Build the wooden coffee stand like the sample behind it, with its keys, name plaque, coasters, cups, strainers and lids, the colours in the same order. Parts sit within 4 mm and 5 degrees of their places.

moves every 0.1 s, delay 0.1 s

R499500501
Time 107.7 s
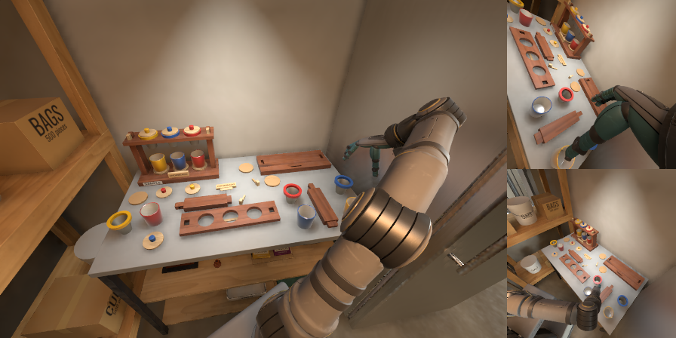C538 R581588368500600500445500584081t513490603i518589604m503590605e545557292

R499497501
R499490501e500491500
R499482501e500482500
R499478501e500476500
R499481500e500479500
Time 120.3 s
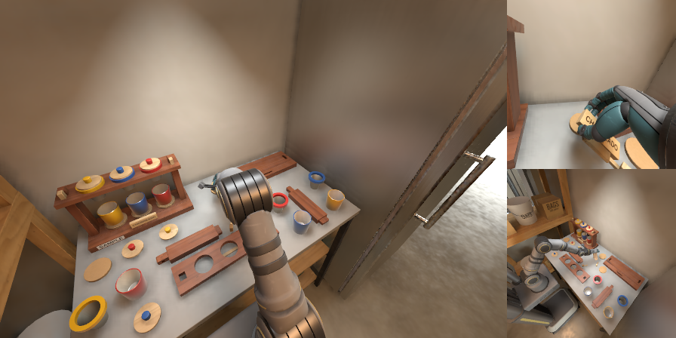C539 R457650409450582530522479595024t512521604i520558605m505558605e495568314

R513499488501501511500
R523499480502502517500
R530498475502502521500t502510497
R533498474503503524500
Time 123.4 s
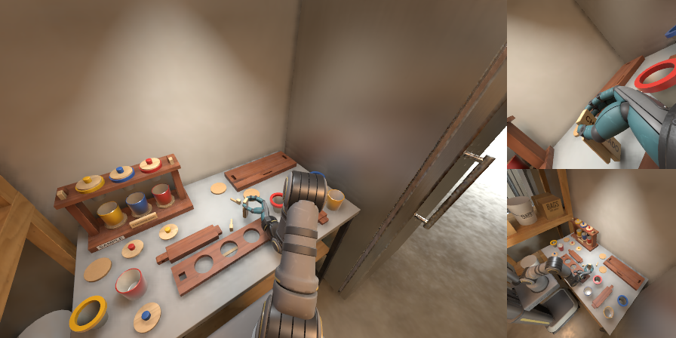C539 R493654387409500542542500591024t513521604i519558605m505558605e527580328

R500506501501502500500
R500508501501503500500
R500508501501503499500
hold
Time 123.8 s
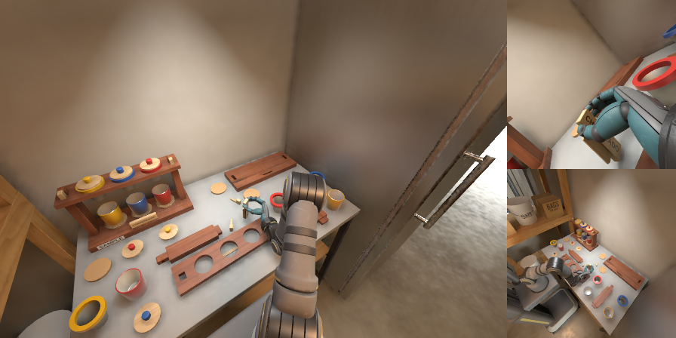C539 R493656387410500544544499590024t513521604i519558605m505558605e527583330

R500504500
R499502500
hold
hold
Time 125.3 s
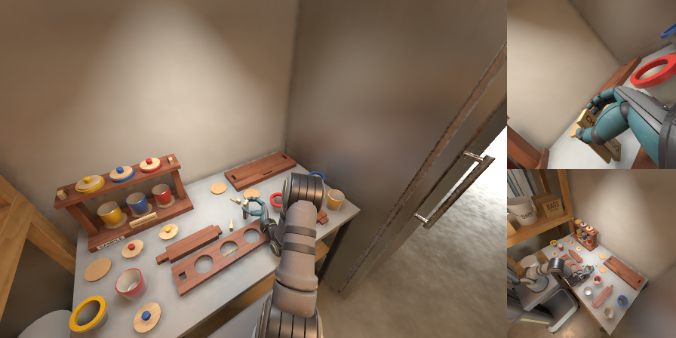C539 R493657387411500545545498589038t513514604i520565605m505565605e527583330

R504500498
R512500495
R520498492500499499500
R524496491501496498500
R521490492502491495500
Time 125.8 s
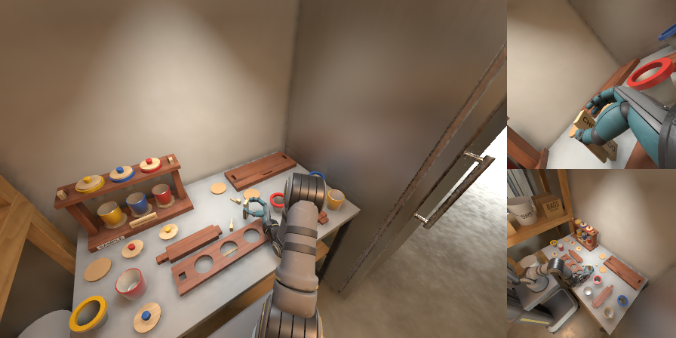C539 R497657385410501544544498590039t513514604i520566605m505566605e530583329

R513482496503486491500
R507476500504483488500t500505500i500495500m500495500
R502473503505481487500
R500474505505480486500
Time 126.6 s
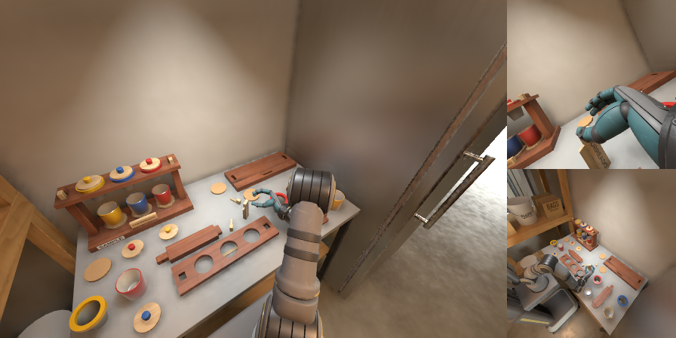C539 R501644384403522510506483598029t513519604i520561605m505561605e528572322

R501487508505480486500t500499500m500499500
R500489508505480486500t500503500i500499500
R500492508505480486500t500499500
R499495508505480486500
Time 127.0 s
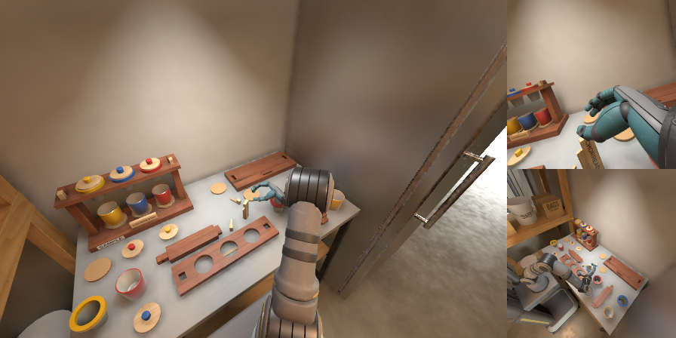C539 R501641386408538490481479596027t513520604i520560605m505559605e526572322

R499497508505480486500
R498500508504480486500
R497502509504480486500
R496504509505480486500
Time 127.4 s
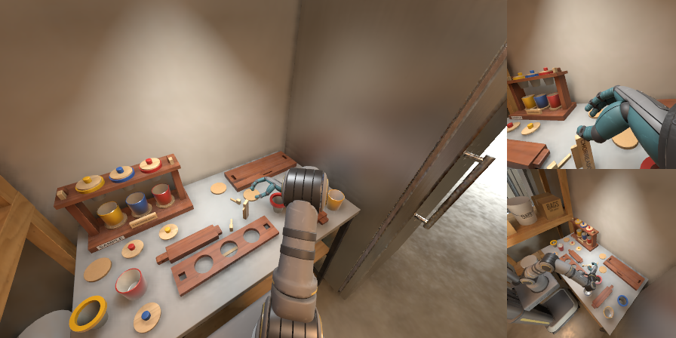C539 R501640388421554470453480586028t513519604i520560605m505559605e525576325

R495506510505480486500
R493508509505480486500
R491510509505480486500
R489511509505480486500
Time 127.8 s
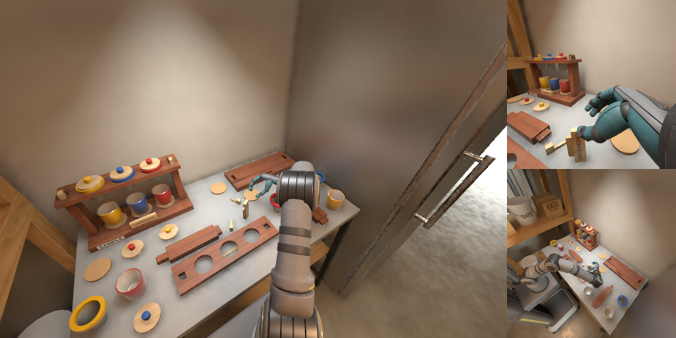C539 R500643391437566458434484574028t513519604i520560605m505559605e523581330

R488512509505480486500
R487513509505480487500
R486513508505480487500
R487512506504483488500
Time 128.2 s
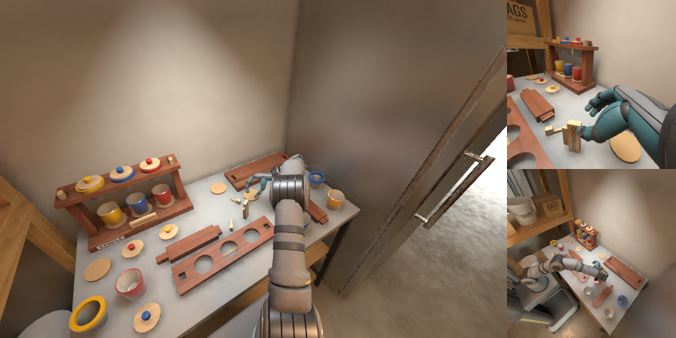C539 R497647393459576450418492556028t513519604i520560605m505559605e519589334

R489511502503486490500
R493508500502491493500
hold
R499501500501498499500
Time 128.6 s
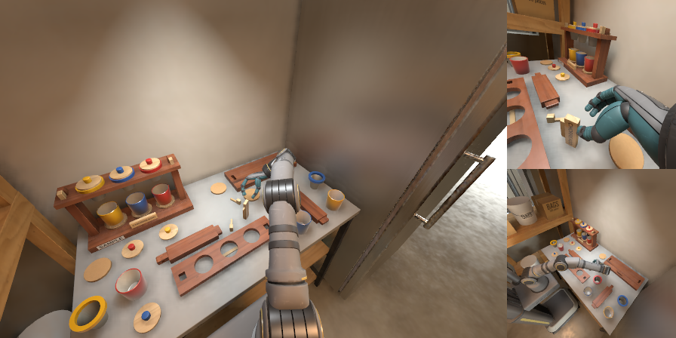C539 R495651394475581448410499543028t513519604i520560605m505559605e516593336

hold
hold
hold
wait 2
R498506496500501500500
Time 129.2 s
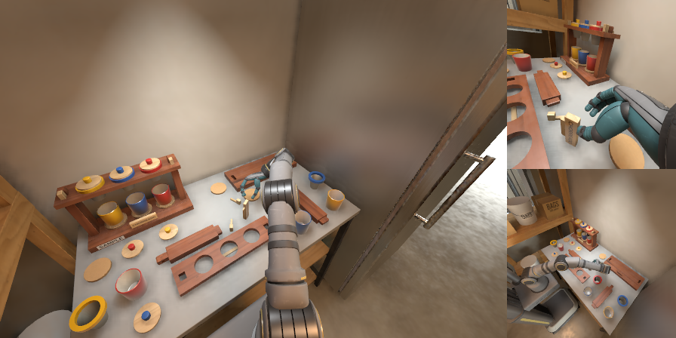C539 R495651394476582448409499542028t513519604i520560605m505559605e516593336

R496511492500502500500
R495515489
R495514489500502499500
R496513491500502499500
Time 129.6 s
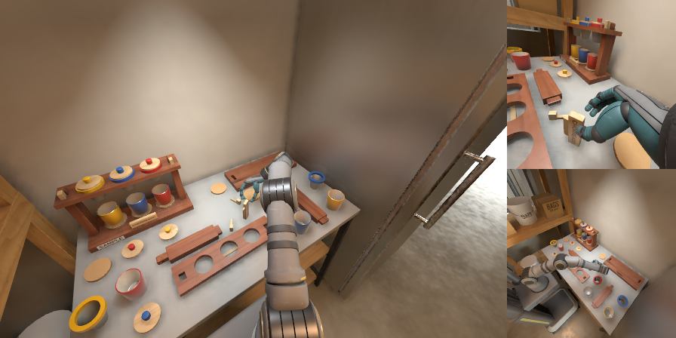C539 R493655391475582448410500543028t513519604i520560605m505559605e515590335

R497511492500502499500
R497509494500502500500
R498507495
R499505497
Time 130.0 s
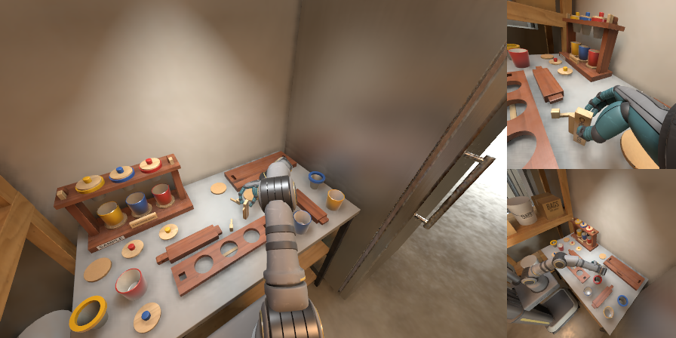C539 R492658389474582449411500545028t513519604i520560605m505559605e514589334

R499503498
hold
R500501499
hold
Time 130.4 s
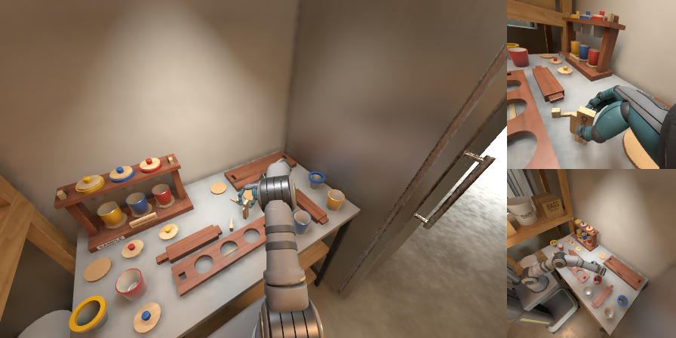C539 R492659389474582449411500546028t513519604i520560605m505559605e513588334

Rt500504500i500496500m500495500
hold
Rt500504500i500496500
Rt500504500i500496500m500495500
Ri500496500m500495500
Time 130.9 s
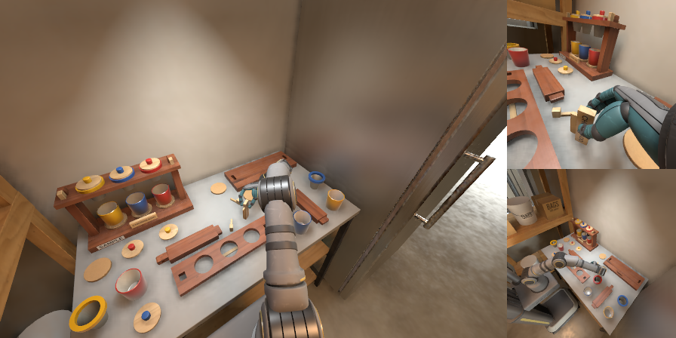C539 R492659388474582449411500546019t513523604i520555605m505554605e513588334

Rt500503500i500496500
Rt500503500i500496500m500495500
Rt500504500i500496500m500496500
Rt500504500i500496500
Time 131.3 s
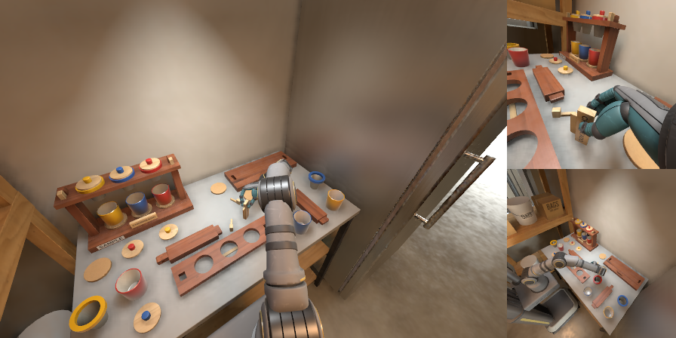C539 R492659388474582449411500546011t513526604i520551605m505549605e513588334

Rt500501500i500501500m500499500
Rt500505498i500499499m500498498
Rt501509497i499497499m499496498
Rt501510496m499495497
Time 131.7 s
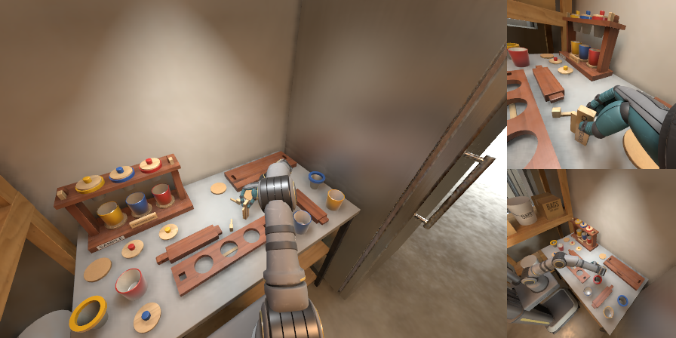C539 R492659389474582449411500546009t513528604i520550605m505549605e513588334

Rt500509497i499495499m499494498
hold
Rm500494498
hold
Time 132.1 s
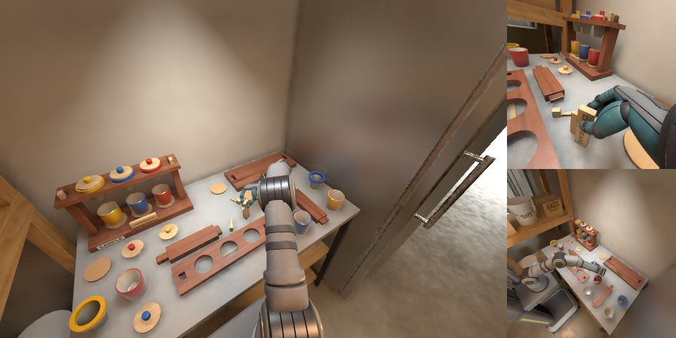C539 R492659389474582449411500546008t513528604i520549605m505548605e513588334

hold
R500492502501500500500
R499486505504501500500
R499482510509502499500
R499483515514505499500
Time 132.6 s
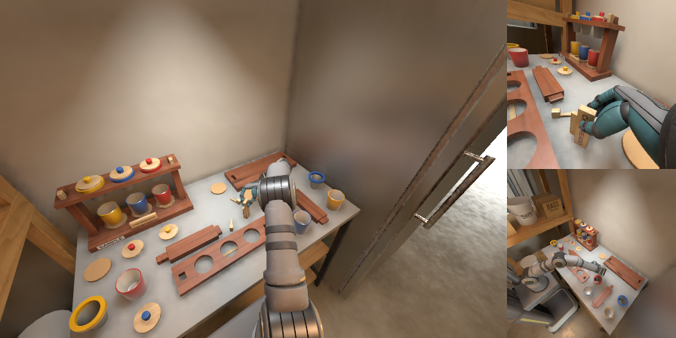C539 R492657389474583451411499546008t513528604i520549605m505548605e513586333

R500485519517506498500
R501487520519508498500
R502489520520509496500
R504491520520509495500
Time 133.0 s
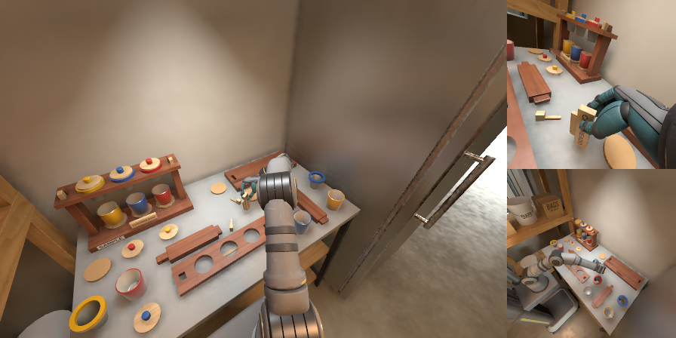C539 R492653396473591469414492551008t513528604i520549605m505548605e513580329

R506493521519510494500
R508494522519510493500
R510496523519510492500
R512497524519509490500
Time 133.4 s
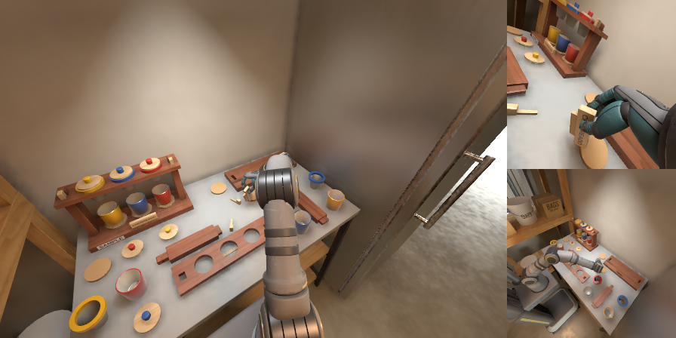C539 R494651404477597492420486558008t513528604i520549605m505548605e511575325

R513498525518509489500
R514499527518509489500
R514500527517510488500
R515501529517510487500
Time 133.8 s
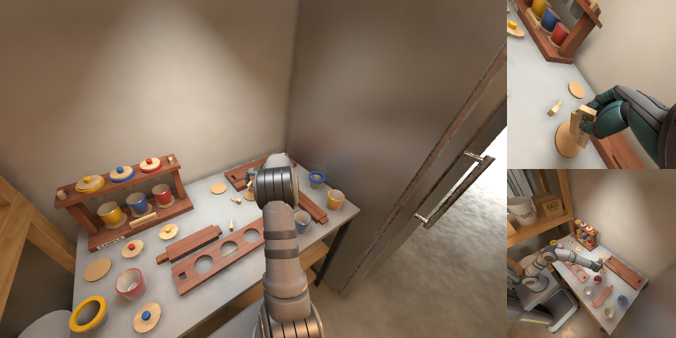C539 R499650412490598514424483563008t513528604i520549605m505548605e510573324

R515502529516510486500
R515503530515509485500
R514503531515509484500
R514504531514509484500
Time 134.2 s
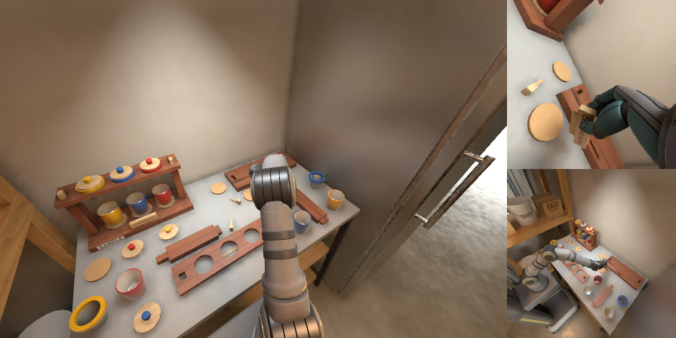C539 R505651422508595531428484568008t513528604i520549605m505548605e509574324

R513504531513509483500
R512505531512509483500
R510506532512509482500
R507507532511509482500
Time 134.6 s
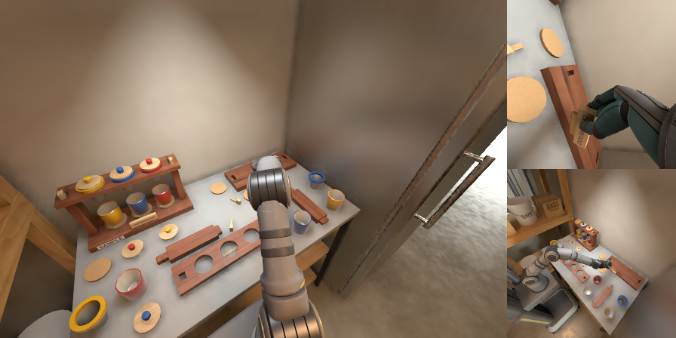C539 R510652433529586542433487573008t513528604i520549605m505548605e507578328

R504508532510509482500t499508498
R502508531509508482500e494528517
R499509531508508483500e498532517
R498510530507509483500e500537518
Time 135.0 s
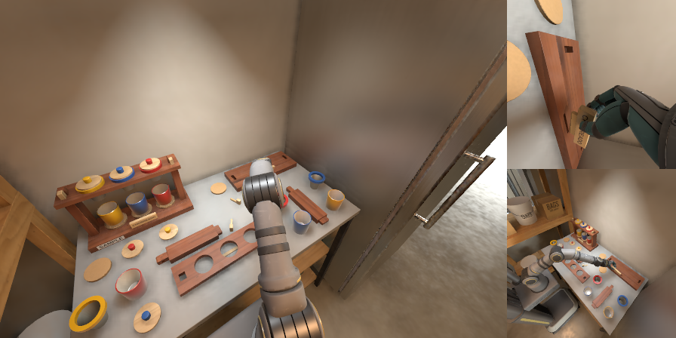C539 R512655443549573547438492578008t512528604i520549605m505548605e504587332

R499512527506509484500e497541517
R499514522505509486500e495542514
R501515514503507490500
R501515507502505493500
